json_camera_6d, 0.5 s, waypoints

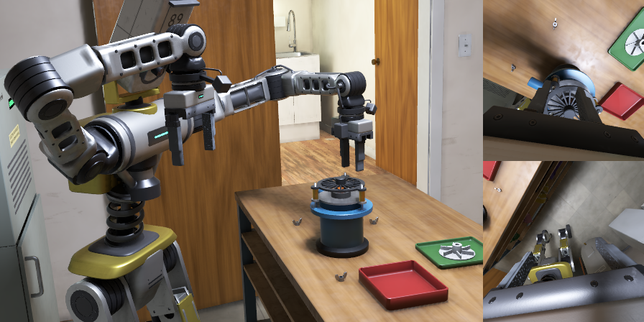R -90 -19 1180, 6 97 25, -44 25 -86, 110. L 288 9 1596, 7 96 25, 49 19 -85, 45. Base. Camera 1497, -6 -97 -25
{"right": {"position": [-0.090, -0.019, 1.180], "rotation": [0.897, 0.057, -0.438, -0.438, 0.254, -0.863], "gripper": 0.110}, "left": {"position": [0.288, 0.009, 1.596], "rotation": [0.868, -0.183, 0.462, 0.492, 0.190, -0.850], "gripper": 0.045}, "base": [0.000, 0.000, 0.000]}

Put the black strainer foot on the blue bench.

{"right": {"position": [-0.090, -0.019, 1.180], "rotation": [0.897, 0.056, -0.439, -0.438, 0.254, -0.863], "gripper": 0.110}, "left": {"position": [0.248, 0.017, 1.542], "rotation": [0.869, -0.176, 0.462, 0.491, 0.193, -0.849], "gripper": 0.045}, "base": [0.000, 0.000, 0.000]}
